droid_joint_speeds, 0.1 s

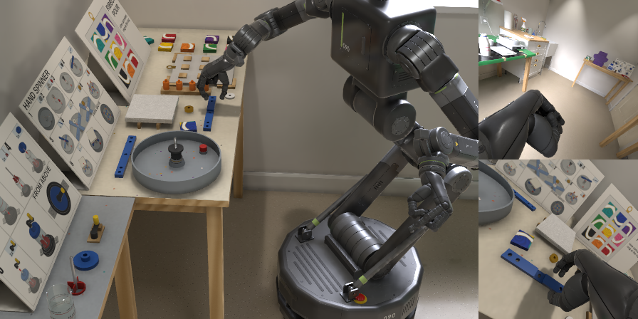R joints 22 54 -31 131 22 -97 72, 398 -296 56, 0 0 -100, 89 -46 0, 35, tips 15 22 125, 24 72 125, 7 72 126, -10 41 66, -21 39 60. L joints -32 33 52 133 10 -72 111, 289 607 165, 80 19 -57, 23 -97 0, 0, tips 21 -44 81, 17 -48 124, 6 -44 74, -10 -41 66, -22 -39 60. Torso joints 281. Base. Camera 1117 1516 1162, -33 -75 -57, -91 41 0

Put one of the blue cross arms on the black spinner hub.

[-0.03, 0.02, 0.00, -0.02, -0.01, 0.05, 0.00, 0.64, 0.000, 0.000, 0.000, 0.000, 0.000, 0.000, 0.000, 0.000, 0.000, 0.000, 0.000, 0.000, 0.000, 0.000, 0.000, -0.01, -0.01, 0.01, 0.00, 0.00, 0.00, 0.00, 1.00, 0.000, 0.000, 0.000, 0.000, 0.000, 0.000, 0.000, 0.000, 0.000, 0.000, 0.000, 0.000, 0.000, 0.000, 0.000, 0.000, 0.000, 0.000, 0.00]
